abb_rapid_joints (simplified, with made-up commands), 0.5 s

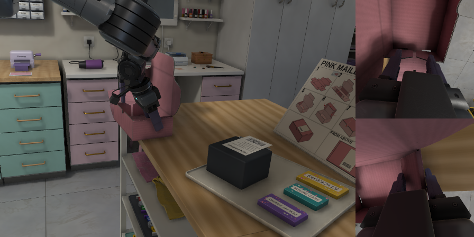R joints 62 31 -93 103 -60 -46 144, 468 -87 905, 39 8 -92, 9 -99 -5, 45. L joints 77 32 -102 101 -65 -12 66, 438 101 934, 2 -14 -99, -100 0 -2, 57. Torso joints 531. Base. Camera 162 -1034 1276, 35 87 -33, 93 -36 6
T_ROB_R: MoveAbsJ [62.2,31.3,-92.7,102.9,-59.9,-45.8,143.8], v10, fine, tool0;
T_ROB_R: g_MoveTo 45.1;
T_ROB_L: MoveAbsJ [77.3,31.6,-101.9,101.0,-65.3,-12.2,66.4], v10, fine, tool0;
T_ROB_L: g_MoveTo 56.7;
Set_torso [531.3];
Set_base [0.0,0.0,0.0];

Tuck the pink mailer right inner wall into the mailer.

T_ROB_R: MoveAbsJ [63.9,32.5,-105.9,105.3,-36.1,-60.9,133.9], v150, fine, tool0;
T_ROB_R: g_MoveTo 0.5;
T_ROB_L: MoveAbsJ [76.8,31.5,-102.2,100.4,-64.9,-12.0,65.9], v10, fine, tool0;
T_ROB_L: g_MoveTo 57.6;
Set_torso [529.8];
Set_base [0.0,0.1,0.0];
